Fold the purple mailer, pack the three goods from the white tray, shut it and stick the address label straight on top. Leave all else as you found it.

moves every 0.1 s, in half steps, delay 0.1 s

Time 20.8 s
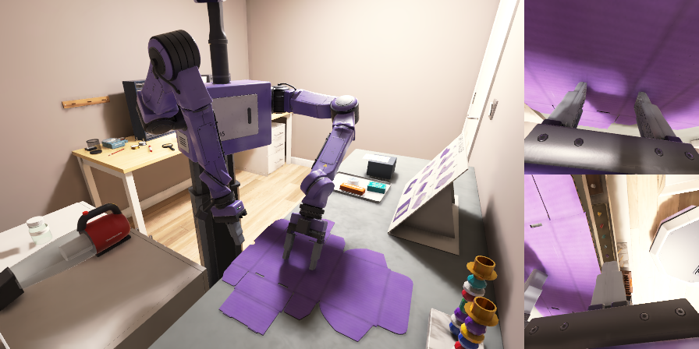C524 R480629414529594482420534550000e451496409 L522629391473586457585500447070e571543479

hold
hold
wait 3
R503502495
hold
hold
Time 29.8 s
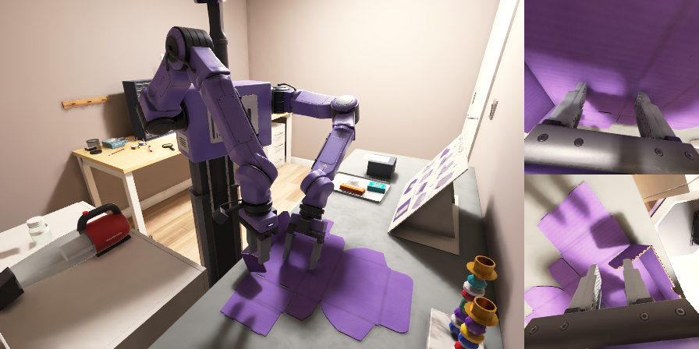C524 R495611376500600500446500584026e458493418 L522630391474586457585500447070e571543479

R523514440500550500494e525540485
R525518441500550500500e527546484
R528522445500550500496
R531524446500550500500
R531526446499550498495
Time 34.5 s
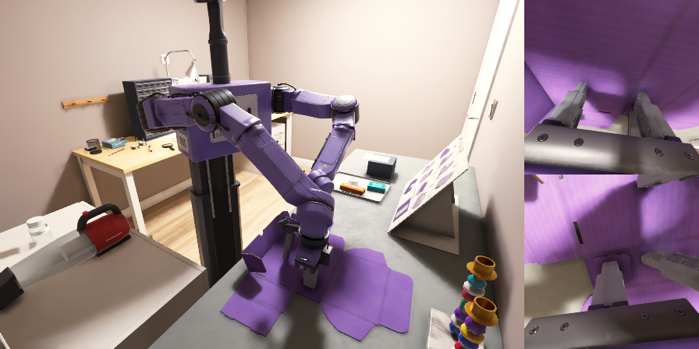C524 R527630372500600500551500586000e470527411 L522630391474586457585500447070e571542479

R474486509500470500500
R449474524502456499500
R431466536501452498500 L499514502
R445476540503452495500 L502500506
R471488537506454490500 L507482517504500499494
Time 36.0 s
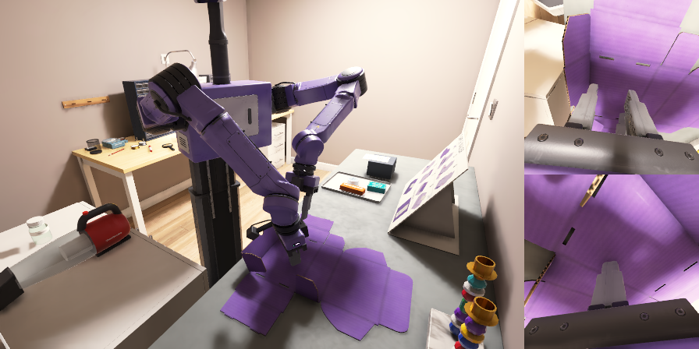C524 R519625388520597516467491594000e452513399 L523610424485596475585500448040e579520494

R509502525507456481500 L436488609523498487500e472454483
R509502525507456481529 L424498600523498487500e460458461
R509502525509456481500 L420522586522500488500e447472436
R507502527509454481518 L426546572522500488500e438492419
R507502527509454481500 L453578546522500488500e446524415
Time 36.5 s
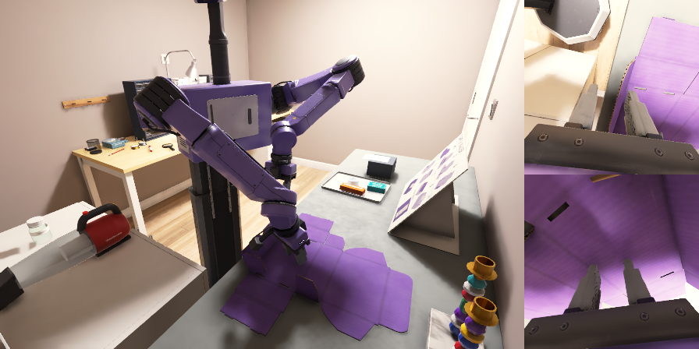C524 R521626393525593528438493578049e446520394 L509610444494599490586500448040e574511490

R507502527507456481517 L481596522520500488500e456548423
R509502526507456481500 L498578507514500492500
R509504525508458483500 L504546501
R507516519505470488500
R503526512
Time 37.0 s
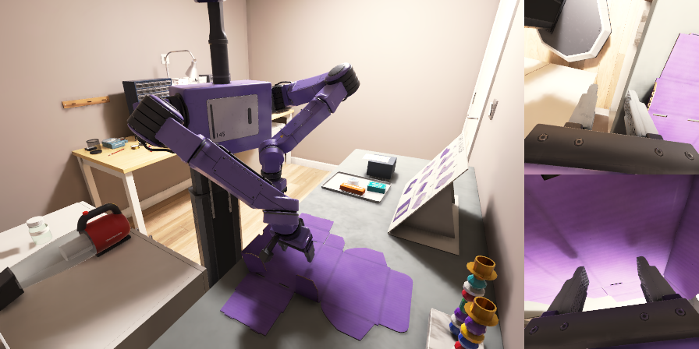C524 R523626399526588541417499555070e442528390 L505624448500600500586500449040e565517477

R500534506
R501532502
R500524500
R500522500500500500500
hold
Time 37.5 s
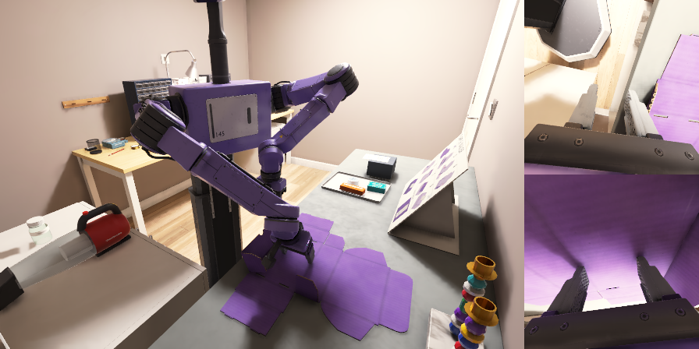C524 R523629400526587543414500552070e443533390 L505624449500600500586500448040e565517477

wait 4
L505502495
L506502492
hold
hold
hold
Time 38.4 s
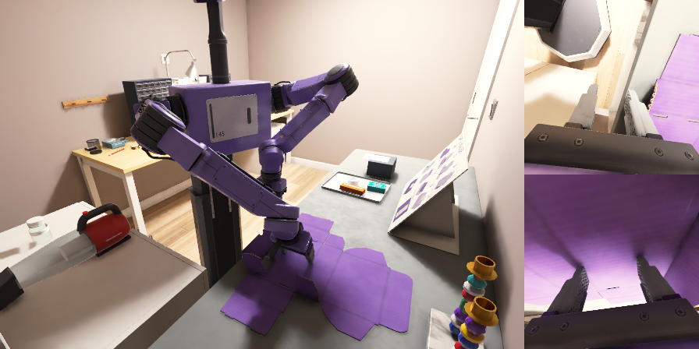C524 R523629400526586543414500552070e443533390 L505624448500600500586500448040e565518477

L526500482
L548500470500500500512
L557500466
L548502470500500500516e522508521
L536504472
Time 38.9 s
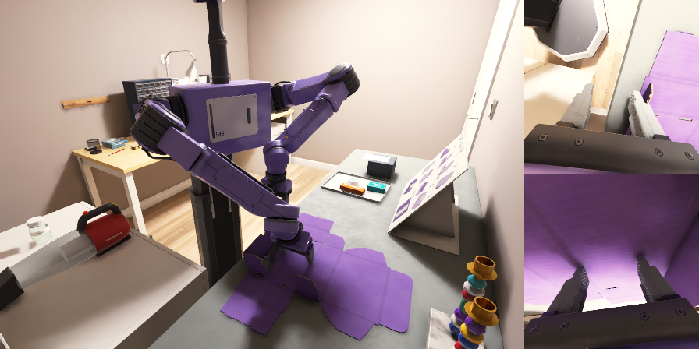C524 R523629400526586543414500552070e443533390 L511624445500600500586500448052e567517479

L525504464502500499506
L518502452
L508502440
L496502433
L486502433e475516470
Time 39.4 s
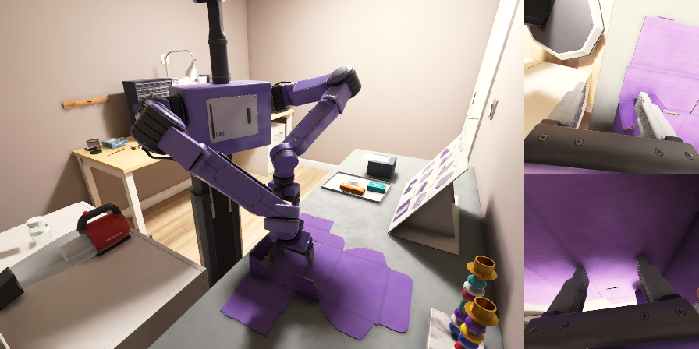C524 R523629400526587543414500552070e443533390 L515624438500600501586500448071e568519479

L477500438e473518468
L474500445498500501492
L477502452
L483502459499500502481
L492502469501500502500
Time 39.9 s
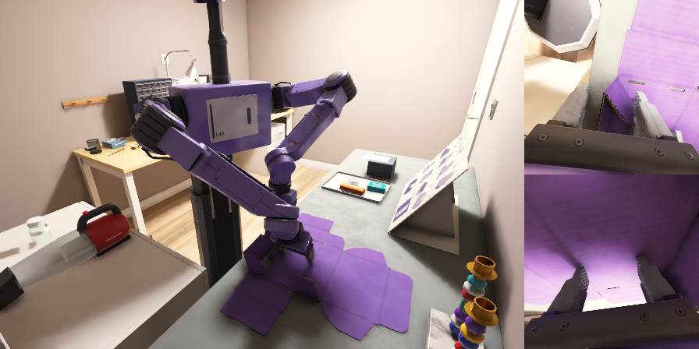C524 R523629400526587543414500552070e443533390 L511624427501600500586500449064e563523473

L501502475500500500463
L506504484
L512512482500500500484
L505514488501500502500
hold
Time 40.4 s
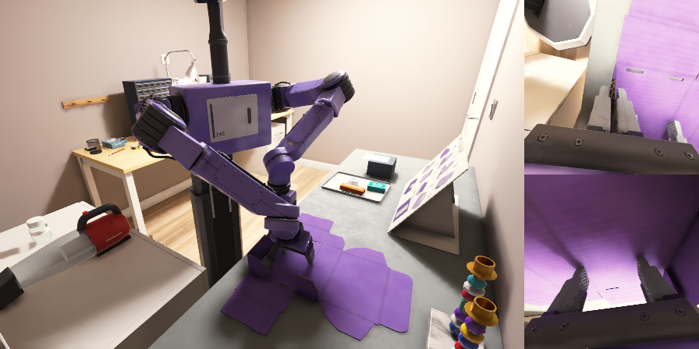C524 R523629400526587542414500551070e443533390 L511622423501600500586499449010e561523472

hold
L496514493501500502513
L496508493
L496494493501500502525
L502460491501500502500e508480512
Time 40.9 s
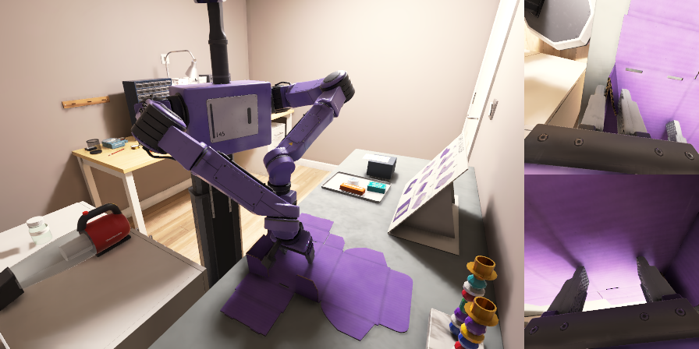C524 R523629400526587542414500551070e443533390 L511622423501600500586499449023e561523471

L507426496501498502500e513460523
L522426504501484502500e519454532
L539452514501468502500e525460537
L553480519500456500500e527470538
L560494521500450500495
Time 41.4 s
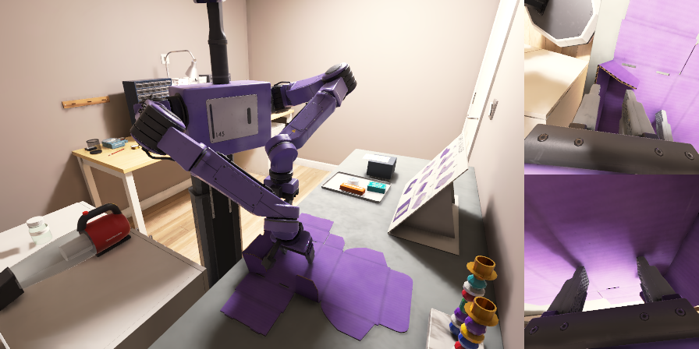C524 R523629400526586543414500551070e443533390 L513612423500600500589500455034e563516476

L562496522502450499500
L562498520502450499494
L563500518502450499500
L564504514500450500494e524490535
L563510510501450502500
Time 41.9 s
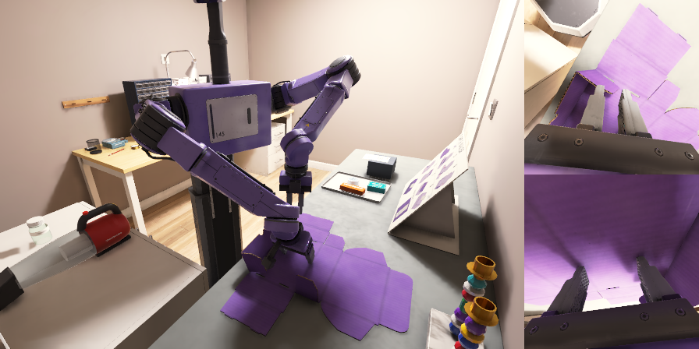C524 R523629400526587543414500551070e443533390 L524611428501600500599499488023e568511483

L564514507500450500493
L565520503500450500500
L563522497500450500497
L563526495502448499500e512508513
L562526493502448499495
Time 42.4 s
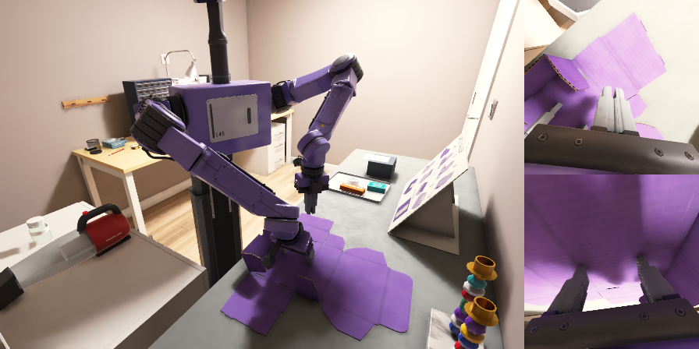C524 R523629400526587543414500551070e443533390 L537613430500600500597500523004e572510489

L561528494502450499500
L561528496500450500500
L561528494500450500500
L561530494500450500500
L558536490500450500500e508518500
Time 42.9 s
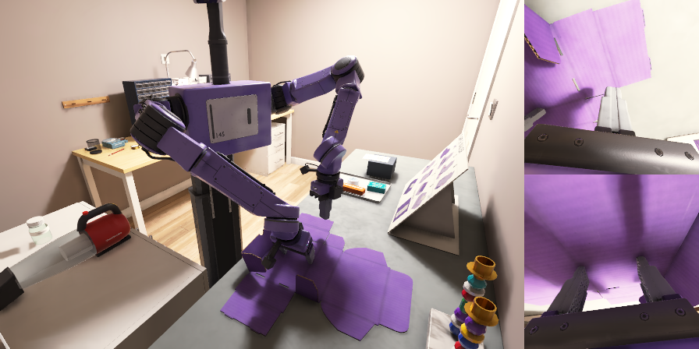C524 R523629400526587543414500551070e443533390 L549618429500600500583500556000e574512490

L551542490500450500500e507524494
L542550488500450500500
L532552489500452500500
L522540490500466500500
L512524492500480500500
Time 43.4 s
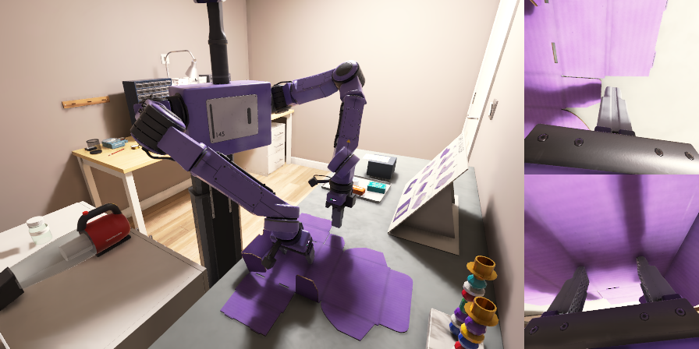C524 R523629400526587543414500551070e443533390 L558626428500600501559500581000e574516489

hold
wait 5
L501504498
hold
hold
L501516496504500499500
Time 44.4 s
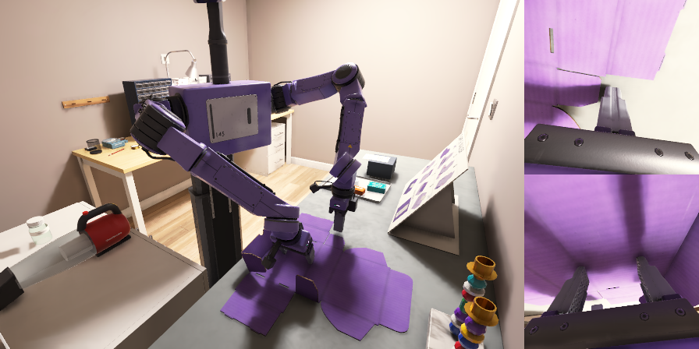C524 R523629400526587543414500551070e443533390 L559629428500600500551500586000e574518487

L498528492505500496500
L493528483507500496500
L489518474
L492506477
L496506485500500500500
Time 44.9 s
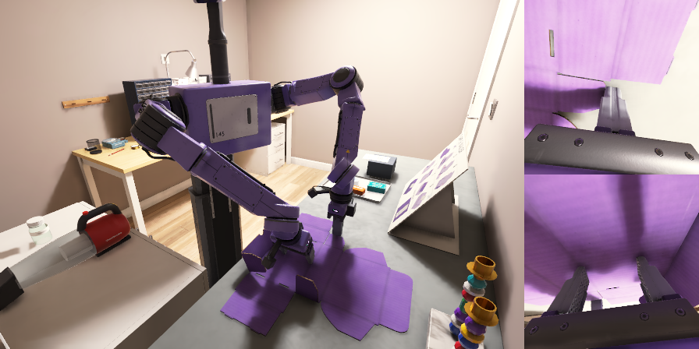C524 R523629400526587543414500551070e443533390 L558632426502600504551495586000e572520483

L499496488
L499486488e505494509
L496474485
L493462481
L488456472495500504500
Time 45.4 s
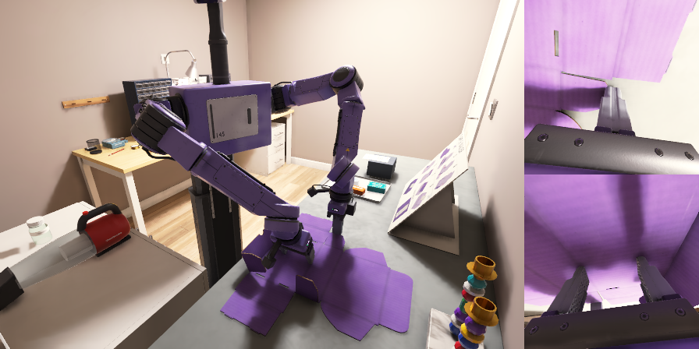C524 R523629400526587543414500552070e443533390 L558629425503600504551495586000e571519483

L484454465491500505500
L478458458
L475468453493500504500
L470486442
L463504431e474522459
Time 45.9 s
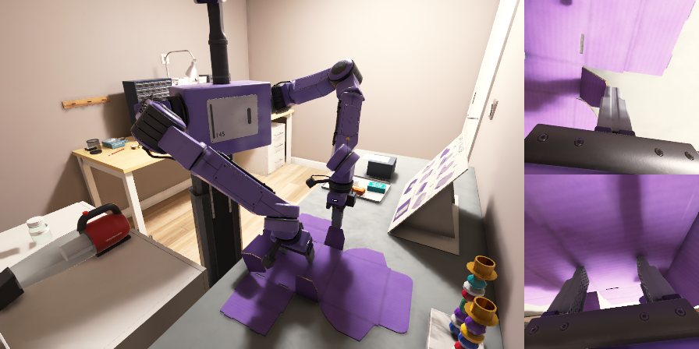C524 R523629400526587542414500552070e443533390 L555620420501600501551498586000e570514484

L464514431e473532455
L466512437
L473518447
L477528452
L481536460
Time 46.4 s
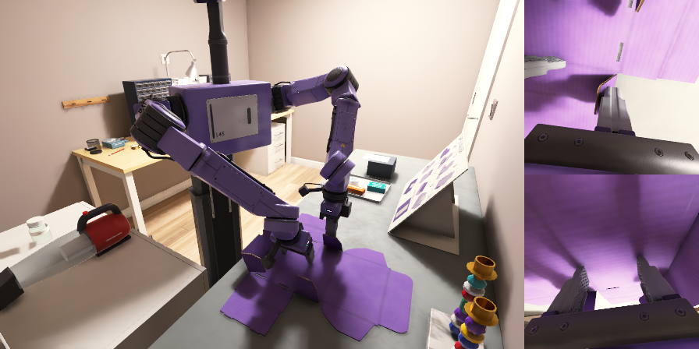C524 R523629400526587543414500552070e443533390 L547622408500600500551499586000e564519475

L485542467
L489544476
L495540483
L497530488
L500518492500502500500
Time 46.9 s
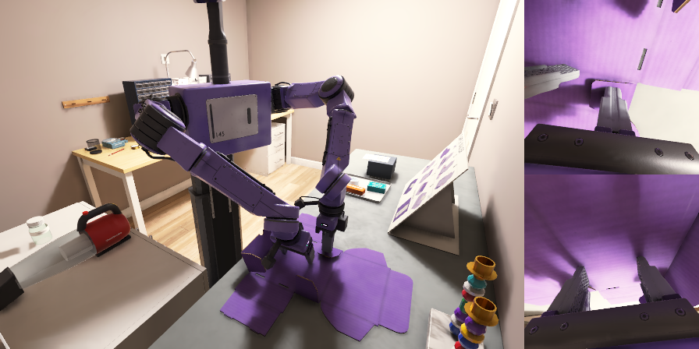C524 R523629400526587543414500552070e443533390 L544630403500600500551500586000e560526470

L501508496501516502500
L501506498501532502500
L501504498501544504500e518516512
L502502499501550504500
L500500500501552504500
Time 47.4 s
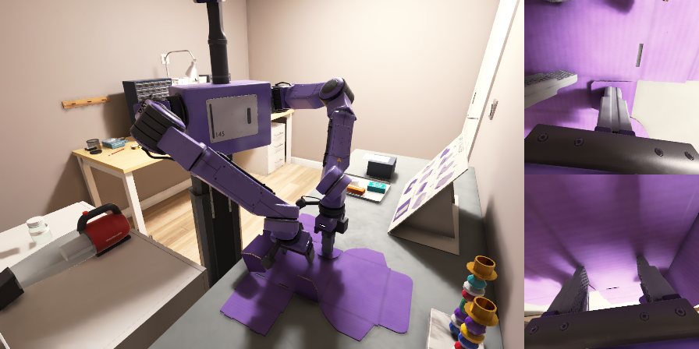C524 R523629400526587543414500552070e443533390 L545630403500600500564500577000e560528470

L500498500499552504500
L502496501499552502500
L502496501499552502500
L502496501501552502500
L504496499501550504500e513514511
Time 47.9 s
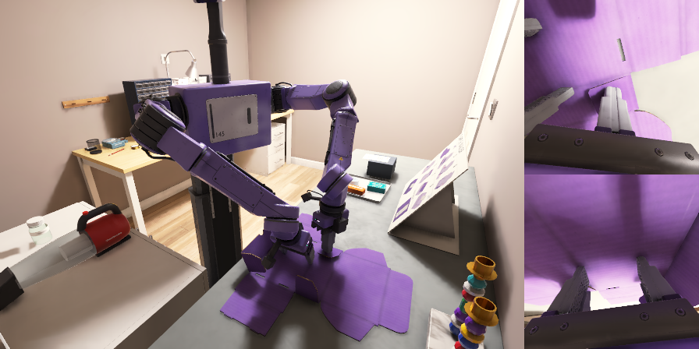C524 R523629400526587543414500552070e443533390 L544629403498600500587502549000e563530472

L504496499501550504500
L504496499501550504510
L504496499501550502509
L504496501499550502528
L504496501499550502500
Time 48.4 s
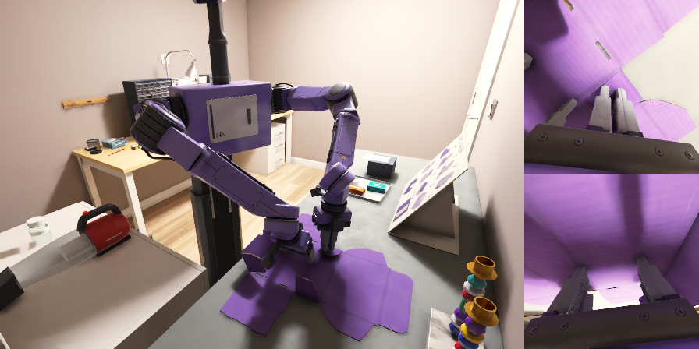C524 R523629400526587543414500552070e443533390 L545627404496600501599504515010e566532474

L504498501501550504540e511514509
L504498501501550504540
L504498499501550504530
L504498501499550502500
L504496501499552502521
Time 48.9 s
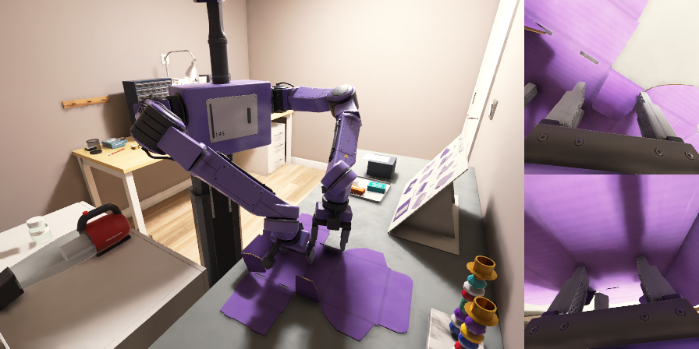C524 R523629400526587543414500552070e443533390 L545626405495600502598506480073e568534475

L504498501501552502500
R501518502 L505496503501548502500e508514506
R501504502 L511500509501534502500
R498488507498498501504 L515504519
R490486540495498504500 L520506526
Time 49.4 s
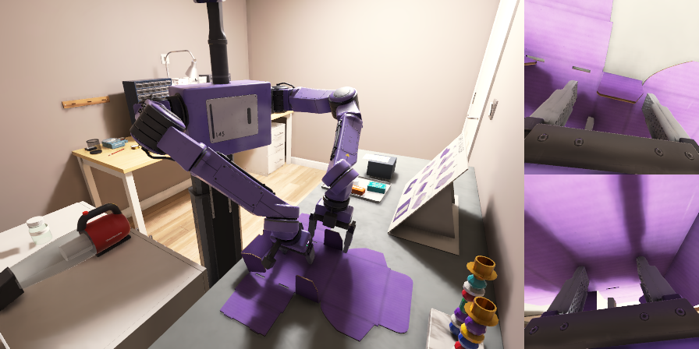C524 R523629400526587543414500552070e443533390 L546625406494600504586507450094e569536477

R480488572491498505500 L519504530
R480502572491500505500 L511502526
R486514547
R495524518
R499524502
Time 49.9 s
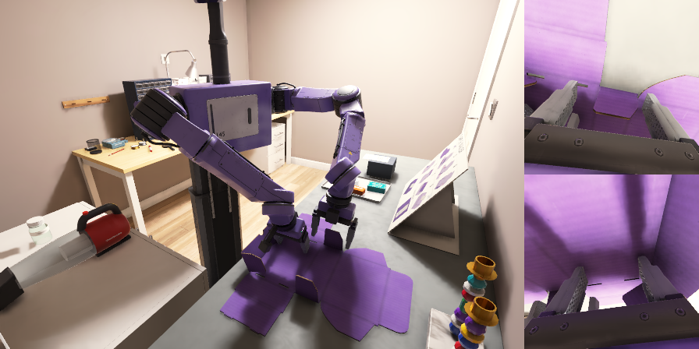C524 R521629410524589539414501551074e444525391 L549626411494600503586507449094e573535481

R499518498
hold
hold
hold
hold
L492500500
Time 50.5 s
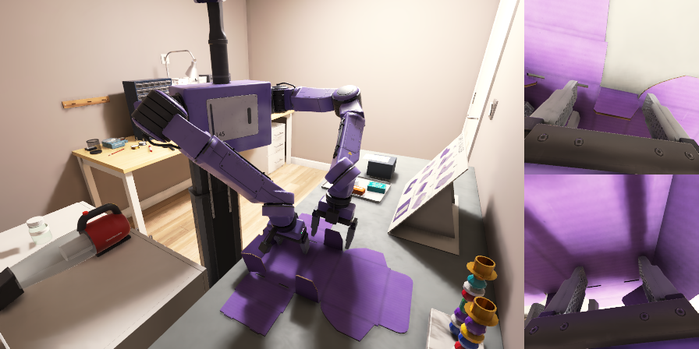C524 R521630410523589539414500551074e444526391 L549626411494600504586507449094e573535481

L485496504500502500500
L481490505
L483482507
L485476506
L482474509502500501500
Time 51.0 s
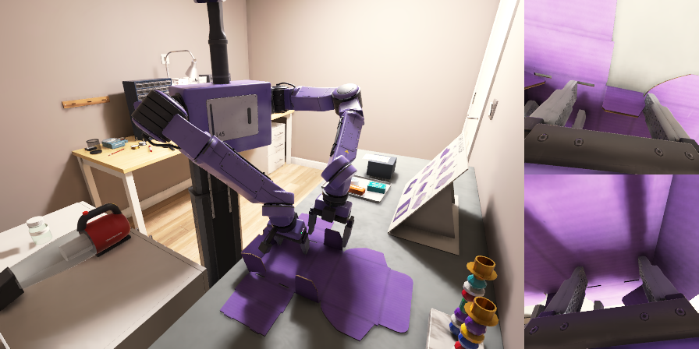C524 R521630410523589539414500551074e444526391 L546624412495600503585506448094e573533481

L477472513504500505500
L473470514507500509500
L465472518508500512500
L460474521509500512500
L453478525507502511500e504492507
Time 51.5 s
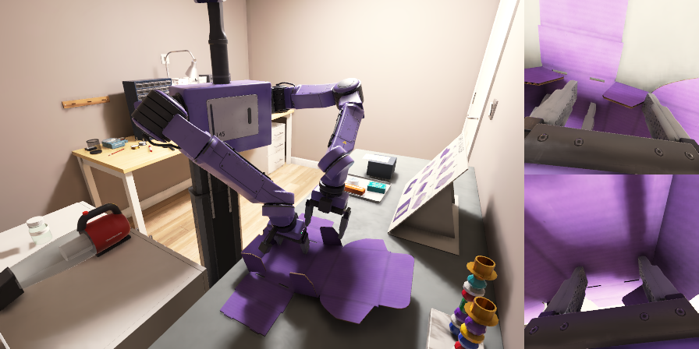C524 R521630410523589539414500551074e444526391 L543618414493600504585508449094e573528483

L446484529e504492507
L443494532e501490504
L444502532502500501500e498490501
L457514524498500494500
L471520516495500489500
